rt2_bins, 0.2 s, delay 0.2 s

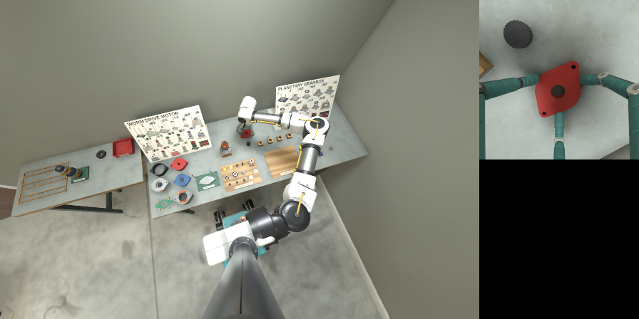R 624 -261 15, 0 0 -100, 95 32 0, 65, tips 0 -40 199, 33 20 199, -33 20 199. Base. Camera 88 -26 1012, 34 -12 -93, -33 -94 0

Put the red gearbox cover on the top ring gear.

0 107 100 137 128 128 121 182 128 128 128 129 127 128 128 128 128 128 128 128
